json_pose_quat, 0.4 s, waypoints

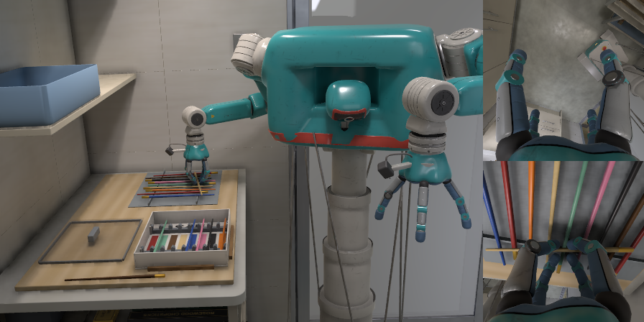R -79 -517 826, 1 -1 -100, -97 25 -1, 20, tips 0 -17 123, 16 0 123, 0 16 123, -16 0 123. L 503 204 1011, 0 0 -100, 0 -100 0, 126, tips 0 73 123, 73 0 123, 0 -73 123, -73 0 123. Base. Camera 1394 208 1387, -89 -34 -29, -35 94 -4
{"right": {"position": [-0.079, -0.517, 0.826], "rotation": [0.003, -0.611, 0.791, -0.006], "gripper": 0.020, "thumb": [0.000, -0.017, 0.123], "index": [0.016, 0.000, 0.123], "middle": [0.000, 0.016, 0.123], "ring": [-0.016, 0.000, 0.123]}, "left": {"position": [0.503, 0.204, 1.011], "rotation": [0.000, 1.000, 0.000, -0.001], "gripper": 0.126, "thumb": [0.000, 0.073, 0.123], "index": [0.073, 0.000, 0.123], "middle": [0.000, -0.073, 0.123], "ring": [-0.073, 0.000, 0.123]}, "base": [0.000, 0.000, 0.000]}

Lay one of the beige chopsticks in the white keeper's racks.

{"right": {"rotation": [0.002, -0.611, 0.791, -0.006], "gripper": 0.010, "thumb": [0.000, -0.012, 0.123], "index": [0.012, 0.000, 0.123], "middle": [0.000, 0.012, 0.123], "ring": [-0.012, 0.000, 0.123]}}
